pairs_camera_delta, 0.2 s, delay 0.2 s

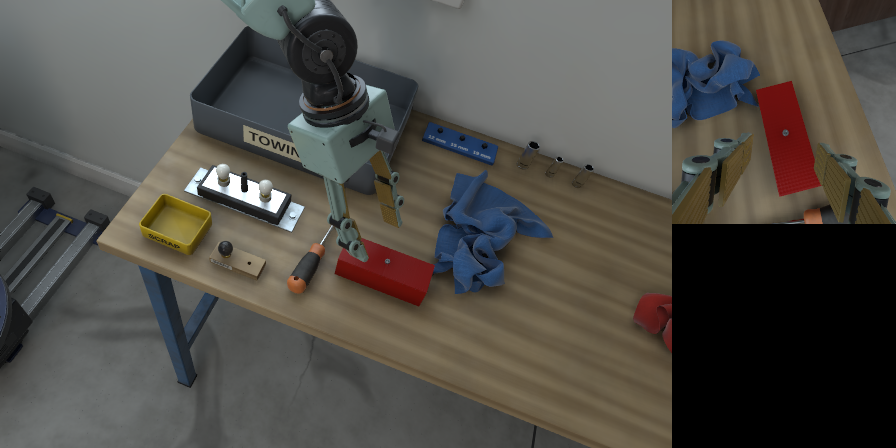R 61 10 875, 26 68 68, -67 64 -39, 74. Camera 825, 12 -57 -81

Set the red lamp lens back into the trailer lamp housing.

position x=+26 y=+16 z=-7 rotation rx=-4.3 ry=-12.7 rz=-15.2
